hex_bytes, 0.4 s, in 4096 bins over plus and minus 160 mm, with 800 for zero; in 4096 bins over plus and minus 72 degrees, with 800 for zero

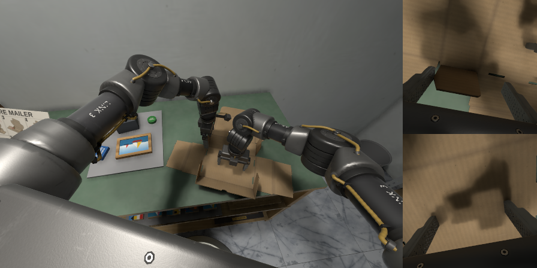R 141 700 366, 0 100 0, 96 0 -26, 106. L 39 655 498, 7 100 -1, -26 1 -97, 108. Base. Head 15 52. Camera 1515, 0 79 62, 100 0 0

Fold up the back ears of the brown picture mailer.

80080080080080080008981C9716557C88037F9502800800800800800
